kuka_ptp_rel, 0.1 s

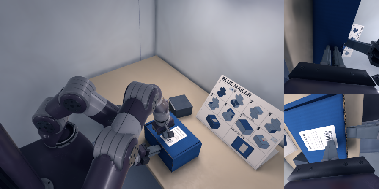R joints -35 59 6 80 -12 28 -43, 492 83 125, 17 0 -99, -99 2 -17, 0. L joints -39 49 72 74 37 -84 -81, 430 62 81, 95 0 -31, 31 -1 95, 12. Torso joints 855. Base. Camera 77 -409 951, 38 65 -66, 85 -53 -3

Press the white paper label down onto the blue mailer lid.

R: PTP_REL {A1 0.75, A2 0.54, A3 -0.57, A4 -1.00, A5 1.13, A6 1.50, A7 -1.88}
